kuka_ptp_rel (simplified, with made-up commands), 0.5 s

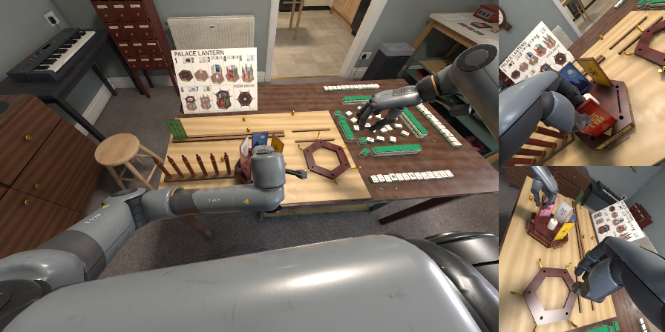R joints -13 76 27 109 107 -80 -45, 452 -442 268, 1 0 -100, 57 82 1, 11, tips 17 33 123, 25 60 125, 6 60 124, -13 40 67. L joints 43 18 -76 117 5 -99 83, 416 -109 150, 6 0 -100, -99 14 -6, 2, tips 17 -36 124, 24 -55 125, 6 -54 125, -14 -43 56. Torso joints 647. Base. Head -8 58. Camera 118 -9 647, 53 -8 -84, -14 -99 0

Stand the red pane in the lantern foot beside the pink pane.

R: PTP_REL {A1 -0.09, A2 -0.01, A3 0.12, A4 0.16, A5 -0.03, A6 0.01, A7 0.10}
R: GRIP(10.3)
L: PTP_REL {A1 -0.04, A2 0.09, A3 0.00, A4 0.14, A5 -0.04, A6 -0.01, A7 0.01}
L: GRIP(12.5)
L: SET_thumb({thumb_x -0.1, thumb_y 4.5, thumb_z 0.6})
L: SET_index({index_x 0.2, index_y -5.8, index_z 0.2})
L: SET_middle({middle_x 0.0, middle_y -6.8, middle_z 0.3})
L: SET_ring({ring_x -0.1, ring_y 2.2, ring_z 5.8})
